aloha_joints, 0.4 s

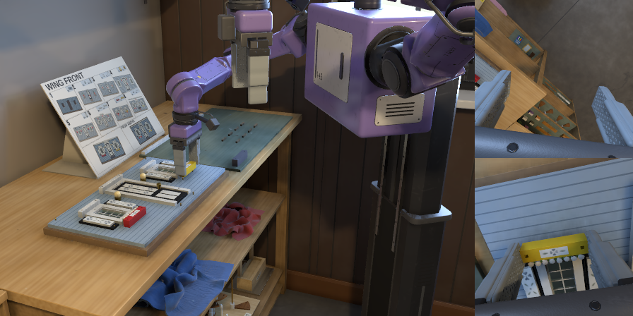R joints 51 55 112 114 32 107 -124, 438 -210 59, 0 0 -100, 57 82 0, 71. L joints 164 62 41 114 -15 -121 81, 402 301 395, 0 0 -100, 0 100 0, 94. Torso joints 825. Base. Camera 610 1091 600, -22 -90 -37, -97 24 -1
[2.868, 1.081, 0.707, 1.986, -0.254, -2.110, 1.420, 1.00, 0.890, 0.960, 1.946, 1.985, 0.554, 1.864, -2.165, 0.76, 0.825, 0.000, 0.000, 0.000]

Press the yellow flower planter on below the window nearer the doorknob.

[2.868, 1.081, 0.707, 1.986, -0.254, -2.110, 1.419, 1.00, 0.879, 0.954, 1.941, 1.974, 0.553, 1.846, -2.160, 0.65, 0.825, 0.000, 0.000, 0.000]
